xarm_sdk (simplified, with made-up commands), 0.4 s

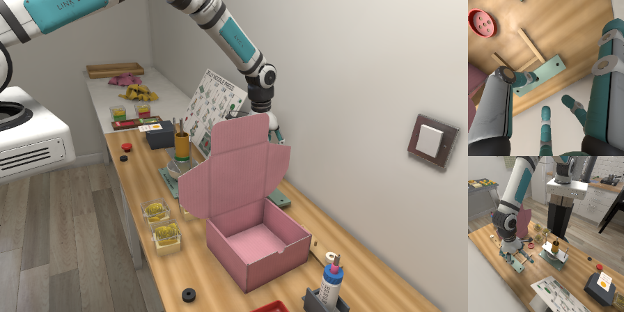R 720 -82 136, 9 -2 -100, 95 -29 9, 61, tips 0 -39 146, 112 -36 130, 22 31 146, -22 31 146, -112 -36 130. Base. Camera 1 -688 606, 62 63 -46, 72 -69 3
arm.set_servo_cartesian([720.0, -82.0, 136.3, 174.9, -0.1, 73.0])
arm.set_gripper_position(327)
arm.move_thumb(0.0, -39.3, 145.7)
arm.move_index(111.6, -36.3, 130.4)
arm.move_middle(22.3, 30.7, 145.6)
arm.move_ring(-22.3, 30.8, 145.6)
arm.move_little(-111.9, -35.9, 130.1)
base.move(0.0, 0.0, 0.0)

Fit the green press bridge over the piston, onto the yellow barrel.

arm.set_servo_cartesian([722.7, -123.8, 94.1, 174.1, -0.1, 73.0])
arm.set_gripper_position(356)
arm.move_thumb(0.0, -41.2, 146.5)
arm.move_index(113.2, -36.3, 128.5)
arm.move_middle(24.4, 33.3, 146.9)
arm.move_ring(-24.5, 33.4, 146.2)
arm.move_little(-112.8, -37.0, 129.1)
